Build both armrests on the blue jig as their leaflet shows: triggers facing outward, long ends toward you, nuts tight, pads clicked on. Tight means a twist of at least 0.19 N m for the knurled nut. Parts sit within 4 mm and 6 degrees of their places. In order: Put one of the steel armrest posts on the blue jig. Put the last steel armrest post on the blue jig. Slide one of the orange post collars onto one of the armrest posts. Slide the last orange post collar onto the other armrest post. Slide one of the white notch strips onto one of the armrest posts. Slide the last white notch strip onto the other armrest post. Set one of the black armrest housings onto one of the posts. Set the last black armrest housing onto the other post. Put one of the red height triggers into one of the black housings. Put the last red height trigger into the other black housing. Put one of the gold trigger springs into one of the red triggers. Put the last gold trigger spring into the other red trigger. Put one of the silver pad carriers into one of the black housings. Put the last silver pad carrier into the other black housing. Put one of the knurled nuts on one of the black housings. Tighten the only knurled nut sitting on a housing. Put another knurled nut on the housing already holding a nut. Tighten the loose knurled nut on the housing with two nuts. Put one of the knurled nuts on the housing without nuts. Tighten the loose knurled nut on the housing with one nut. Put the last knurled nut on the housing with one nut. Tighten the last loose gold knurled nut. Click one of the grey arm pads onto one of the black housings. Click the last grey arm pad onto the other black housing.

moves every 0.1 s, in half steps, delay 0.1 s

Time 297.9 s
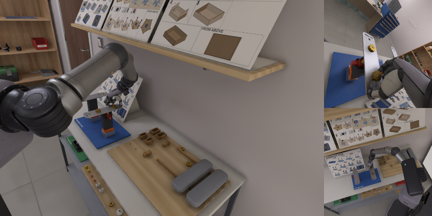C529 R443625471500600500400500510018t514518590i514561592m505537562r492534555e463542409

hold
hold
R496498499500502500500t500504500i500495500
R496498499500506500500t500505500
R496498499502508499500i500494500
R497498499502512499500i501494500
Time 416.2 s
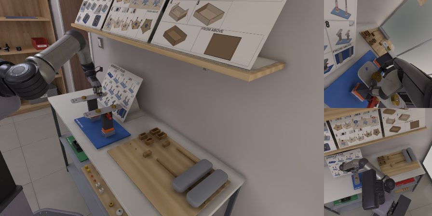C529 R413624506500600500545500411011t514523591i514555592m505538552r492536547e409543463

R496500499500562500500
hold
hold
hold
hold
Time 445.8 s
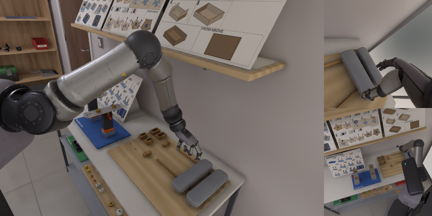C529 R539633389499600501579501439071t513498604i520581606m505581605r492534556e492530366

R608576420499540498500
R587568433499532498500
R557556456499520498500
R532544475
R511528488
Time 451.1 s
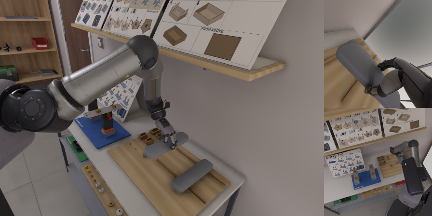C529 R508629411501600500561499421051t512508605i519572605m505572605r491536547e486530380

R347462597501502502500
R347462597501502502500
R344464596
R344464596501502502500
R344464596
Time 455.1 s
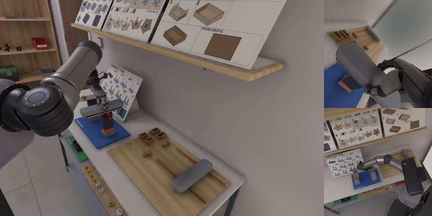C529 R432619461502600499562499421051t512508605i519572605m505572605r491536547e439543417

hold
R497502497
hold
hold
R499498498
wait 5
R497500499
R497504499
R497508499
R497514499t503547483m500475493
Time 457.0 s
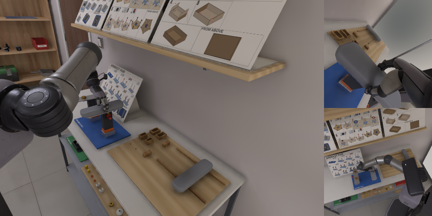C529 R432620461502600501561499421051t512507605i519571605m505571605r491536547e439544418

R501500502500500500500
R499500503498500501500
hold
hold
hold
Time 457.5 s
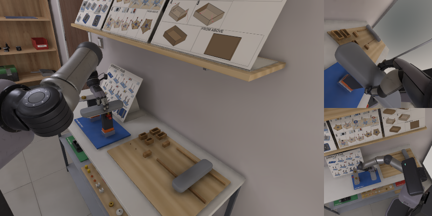C529 R432620461502600500561499421051t512507605i520571605m505571605r491536547e439544418

hold
R499496498
R499490498
R499484498500496500500
R499482498500494500500
R499482496500494500500
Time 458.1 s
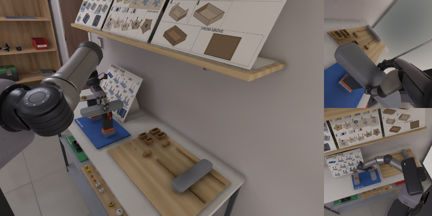C529 R432619462501600500562499422051t512507605i520571605m505571605r491536547e439543417

hold
hold
hold
hold
R499500498
R499506498
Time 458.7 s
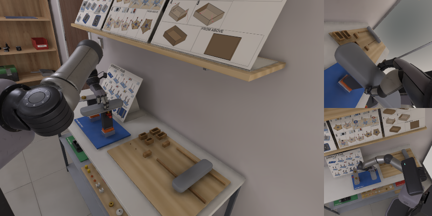C529 R432618461501600499564499423051t512507605i520571605m506571605r491536547e439542417

R499510498
R497510499
hold
R497498499
hold
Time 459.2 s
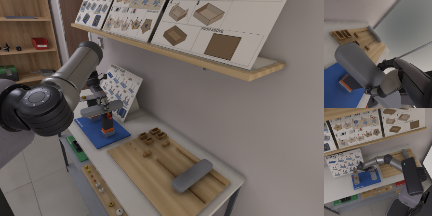C529 R432620461501600499564499423051t512507605i520571605m506571605r491536547e439543417

R499498498
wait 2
Rt503537491i499481498m499481496
Rt501513499i500494500m500493499
Rt500499500i500501500m500501500
R497492499t500498500i500502500m500502500
R497476499t500497500i500503500m500503500
R501456497t500497499i500504500m500504500
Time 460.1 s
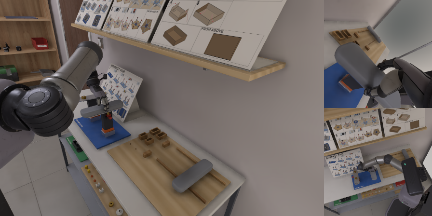C529 R432619461501600500564499423057t512504605i520573605m505573605r491536547e439543417

R515450487t501489499i500511500m500511500r500499504
R536456475t501487499i500514499m500515500
R569468454t500491500i500509499m500510500r500500505
R601480437t500498500i500501500m500502500r500499505
R625492421e595442443
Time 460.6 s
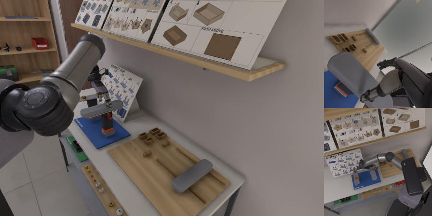C529 R439612457502600500564499423081t512491604i520587605m505588605r491535551e448534412

R639500410r501499503
R644508406
R646516406
R646524406
R644530406498498501500
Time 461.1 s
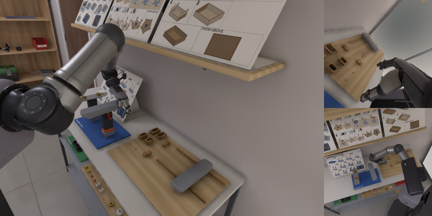C529 R467613440501600500564499423080t513493604i520585605m505586606r492534555e468526398

R644536406
R642542407
R640550407
R638554408500500500500e562522433
R636560409
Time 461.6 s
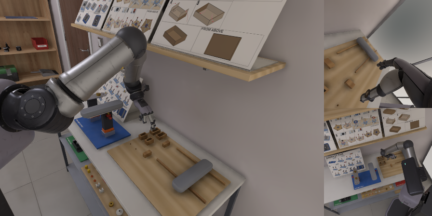C529 R496621422500600500564499423080t513493604i520585605m505586606r492534555e484528383

R637562411
R637566411
R637568411500498500500
R636570413
R630568415
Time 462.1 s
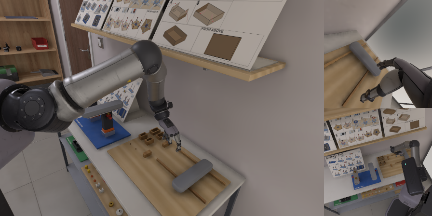C529 R523634405499600500564500424080t513493604i520585605m505586606r492534555e494536372

R616564424
R595558437
R563548460
R533540479
R512526492
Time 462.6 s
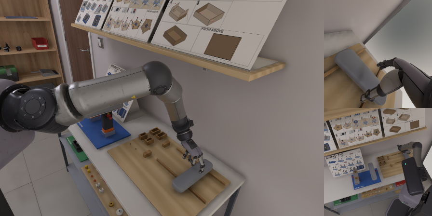C529 R543647392499600500565500424080t513493604i520585605m505586606r492534555e499547368

R503514497
hold
hold
hold
hold
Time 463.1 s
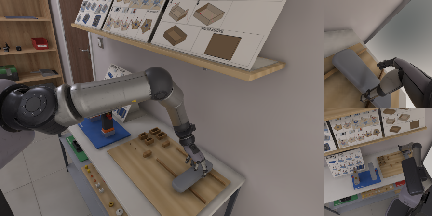C529 R544649391500600500565500424080t513493604i520585605m505586606r492534555e499549368

hold
hold
R498498501
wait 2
R496510501t500506501i500496500m500497500
R494522500t500507501m500496500
R494534500i500496500m500496500
R496538499t500504500i500496500m500496500
R498532501t500503500i500496500m500496500
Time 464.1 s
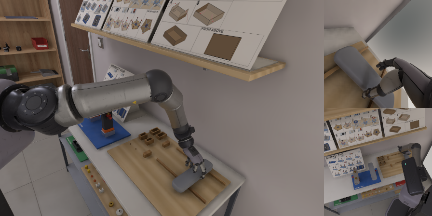C529 R543653391500600500565500424069t513500605i520580606m505581606r492534555e499552370

R498524501t500503500i500496500m500496500
Rt500503500i500496500m500496500
R497506499t500503500i500496500m500495500
Rt500503500i500496500m500495500
Rt500503500i500496500m500495500
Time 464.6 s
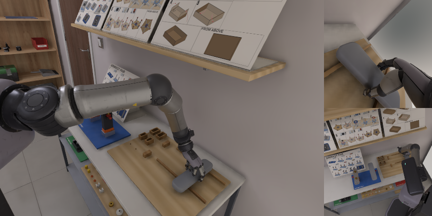C529 R543657391500600500565500424057t513504605i520574606m505574606r492534555e499554371

Rt500503500i500501500m500495500
Rt500498500i500501500m500500499
Rt501516499i499492500m500492499r500500499
Rt502535493i499482498m500483496r500500497
Rt504547485i498475496m499476493
hold
R498494501t504547483i498474495m499474492r500500498
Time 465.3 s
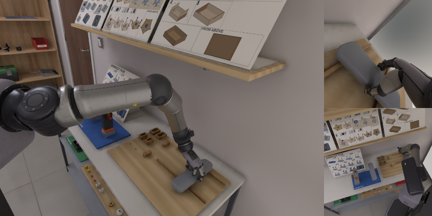C529 R543657391500600500565500424052t513508605i520572605m505572605r492534552e499554371

R498484501r500500498
R498470501r500500498
R497454499
R497446499r500500498
R497456499
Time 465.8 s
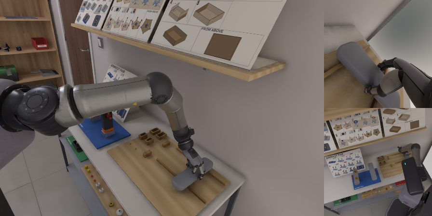C529 R543651392500600500565500424051t513508605i520572605m505571605r492534550e499550369

hold
Rr499501498
hold
hold
hold
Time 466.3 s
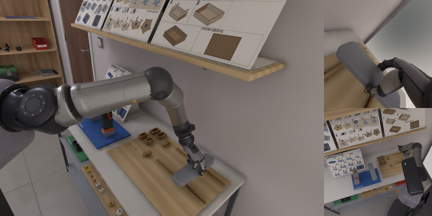C529 R543648391500600500565500424051t513508605i520572605m505571605r491535547e499548368

B502502500
B509510500
B519520500
B528530500
R492494509 B535538500
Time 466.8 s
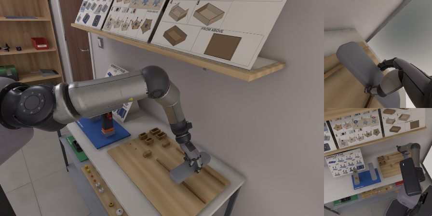C529 R537648399500600500565500424051t513508605i520572605m505571605r491535547e492548376

B539543499
B541544499
B539543500
B536539500
B530532499
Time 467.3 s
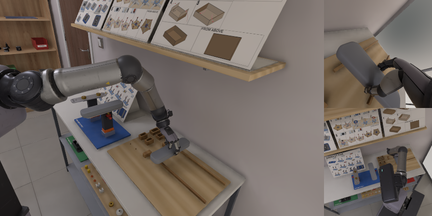C529 R516648424500600500565500424051t513508605i520572605m505571605r491535547e472548400

B522523499
B512513500
Rt503546483r500501500
hold
hold
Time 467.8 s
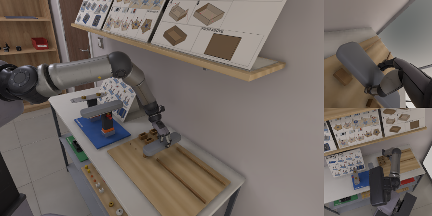C529 R511648430500600500565500424051t512508605i520571605m505571605r491536547e467548406

hold
hold
hold
hold
hold
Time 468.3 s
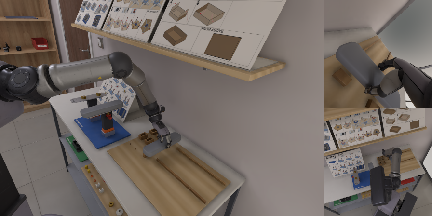C529 R511648430500600500565500424051t512508605i520571605m505572605r491536547e467548406

R478486511
R454472526
R423446542
R402424553
R385404561500502500500
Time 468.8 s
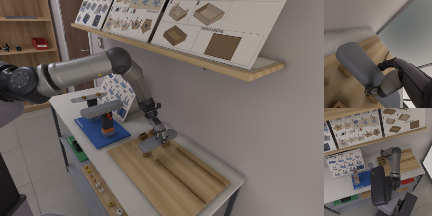C529 R502642436500600500565500424051t512508605i520571605m505572605r491536547e464542408

R378394565
R373390567
R371390570498502501500
R366396572
R363402577500502500500
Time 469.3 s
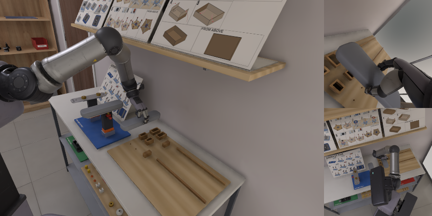C529 R475620451500600500564500423051t512508605i520571605m505571605r491536547e456528412

R356414581500504500500
R354428586
R349446590
R345462593499504503500
R342478596
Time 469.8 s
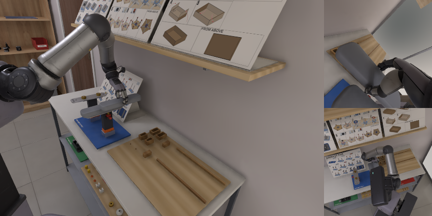C529 R450608466501600500562499421051t512508605i520571605m505571605r491536547e444521425

R341492599501504502500
R339504599
R341512599501502502500
R342518596501502502500
R349520592
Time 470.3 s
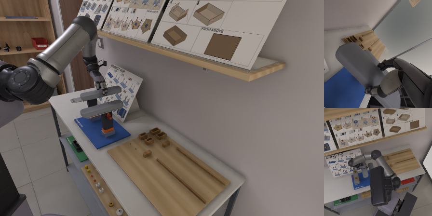C529 R417609488501600499560499420051t512508605i520571605m505571605r491536547e424527444

R368522577501502502500
R394524560
R432530535
R463532516
R485526505
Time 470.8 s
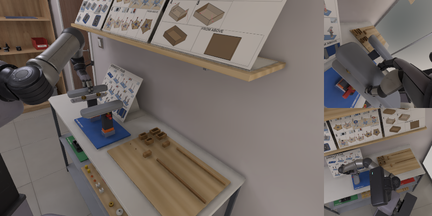C529 R401614498501600499560499420051t512508605i520571605m505571605r491536547e410538454

hold
hold
hold
hold
Rt506547484
hold
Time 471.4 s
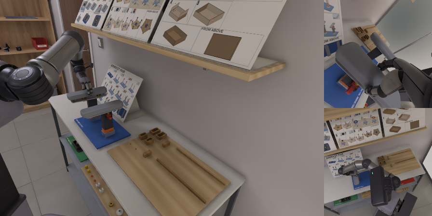C529 R401616498500600500560499420051t512508605i520571605m505571605r491536547e409540455

hold
hold
hold
R499498496
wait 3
R499498498t503547483m499475493
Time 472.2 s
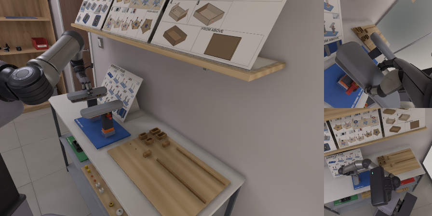C529 R401616498500600500560499420051t514507605i520571605m505571605r491536547e410540455

R501500497501496502500e497494499
R501502497499494503500
R501504496
R499508496
R499510496
R499512498
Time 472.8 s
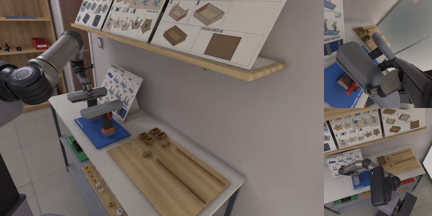C529 R401618498499600499562500421051t513507605i519571605m504571605r491536547e409540455

R499512498
hold
R497504499
hold
hold
hold
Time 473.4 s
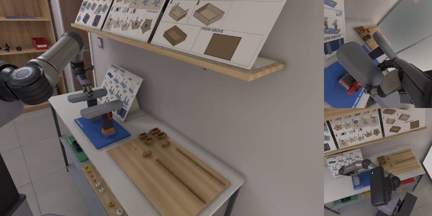C529 R401619498499600499562500421051t513507605i519571605m504571605r491536547e409541455

R499502498
R499508498
R499512498
R499516498
R499520498
R499524498500500500500
R497530499
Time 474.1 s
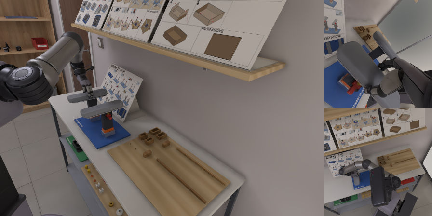C529 R401620498500600500562500421051t513507605i519571605m504571605r491536547e409541456

R497534499
R501500502500500500500
R501500502498500501500
hold
hold
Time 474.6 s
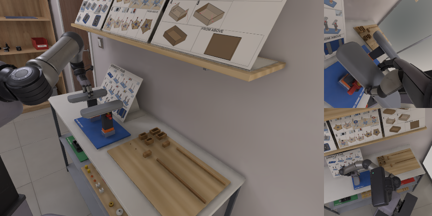C529 R401620498500600500562500421051t513507605i519571605m504570605r491536547e409541455

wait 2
R499496498
R499490496
R499486498500494500500
R501482497500490500500
hold
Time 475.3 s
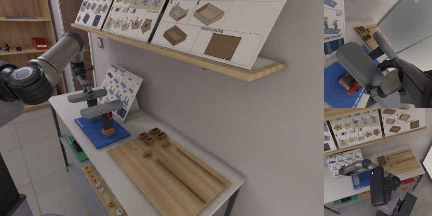C529 R402619498499600499563500422051t513507605i519571605m504571605r491536547e410540455

hold
hold
hold
hold
R499500496
R499504496
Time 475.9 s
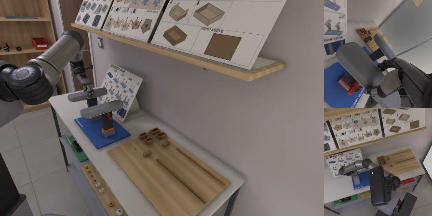C529 R402618498499600499565500424051t513507605i519571605m504571605r491536547e410539455

R499508496
R497508499
R497504499
hold
hold
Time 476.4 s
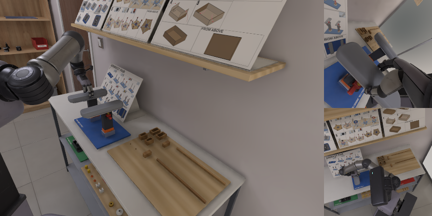C529 R402620498499600499565500424051t512507605i519571605m504571605r491536547e410540455

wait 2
Rt503537491i499481497m500481495
R499498498t501513499i500494500m500493499
R499496498t500499500i500501500m500501500
R499492498t500498500i500502500m500502500
R497478497t500498500i500503500m500503500
R494460494t500497499i500504500m500504500
R479444480t500489499i500511500m500511500r500499504
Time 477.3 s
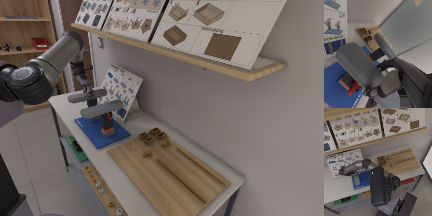C529 R402618498499600499565500424058t512503604i519574605m504573605r491536547e410539454

R462434466t500492500m501509500r501498505
R444430453t500496500i501504500m501504500r501498506
R436434445t500502501i501498500m501499500r500499504
R441444448r500500503
R452458457t500502500i500499500r500500502
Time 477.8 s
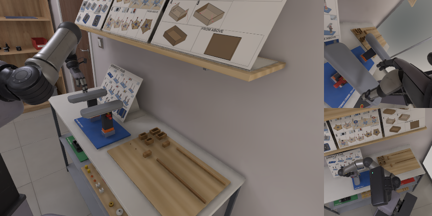C529 R393606491499600500565500424072t512496604i520581606m505581605r492534554e409528450

R470474472
hold
hold
hold
hold
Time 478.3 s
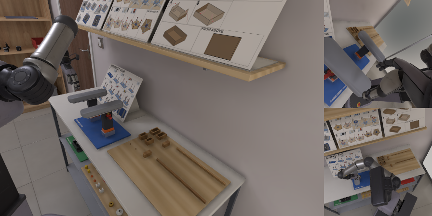C529 R388602486499600499565500424070t512498604i520581606m505581605r492534555e408526448

hold
hold
hold
hold
hold
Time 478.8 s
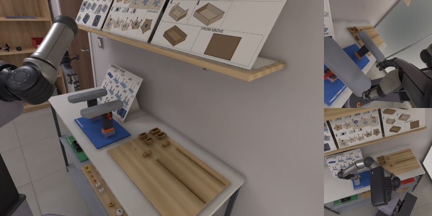C529 R388602486499600499565500424070t512498604i520581606m505581605r492534555e408526448

hold
hold
hold
hold
hold
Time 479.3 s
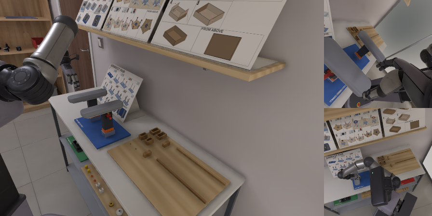C529 R388602486499600499565500424070t512498604i520581606m505581605r492534555e408526448

done
